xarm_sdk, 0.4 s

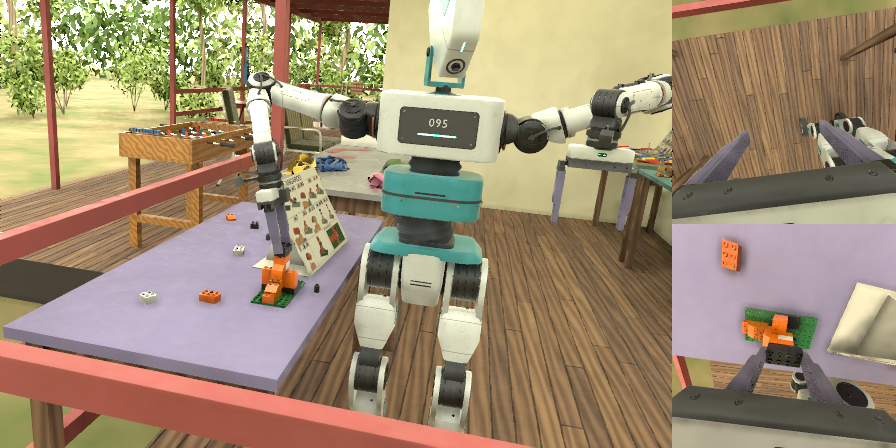R 227 -382 134, 0 24 -97, -100 1 0, 62. L 329 362 326, 0 0 -100, 0 -100 0, 128. Base. Camera 1673 63 618, -94 -19 -26, -22 97 7
right.set_servo_cartesian([226.7, -382.2, 133.8, 179.8, 13.6, -90.5])
right.set_gripper_position(415)
left.set_servo_cartesian([329.0, 362.3, 326.2, -180.0, 0.0, 0.0])
left.set_gripper_position(850)
base.move(0.0, 0.0, 0.0)

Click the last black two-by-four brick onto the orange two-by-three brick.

right.set_servo_cartesian([226.3, -384.0, 133.9, 179.9, 13.6, -90.5])
right.set_gripper_position(348)
left.set_servo_cartesian([329.0, 362.2, 326.0, -180.0, 0.0, 0.0])
